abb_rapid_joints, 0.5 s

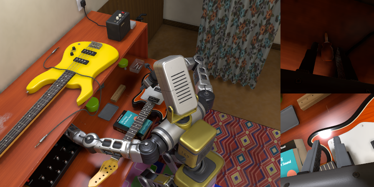R joints 90 48 -71 128 -107 90 -106, 428 -128 159, 51 15 -85, 10 -99 -12, 24. L joints 77 31 -75 29 -128 47 33, 720 466 21, 60 35 -72, 44 -90 -6, 34. Torso joints 222. Base. Camera -418 699 1368, 50 -47 -73, -71 -71 -3
T_ROB_R: MoveAbsJ [89.6,48.3,-71.3,128.2,-107.0,89.6,-106.4], vmax, fine, tool0;
T_ROB_R: g_MoveTo 24.4;
T_ROB_L: MoveAbsJ [77.4,31.2,-75.2,29.1,-128.3,46.7,33.4], vmax, fine, tool0;
T_ROB_L: g_MoveTo 33.6;
Set_torso [221.7];
Set_base [0.0,0.0,0.0];

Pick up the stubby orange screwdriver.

T_ROB_L: MoveAbsJ [77.4,30.6,-75.1,27.9,-128.1,46.3,32.8], vmax, fine, tool0;
T_ROB_L: g_MoveTo 0.0;
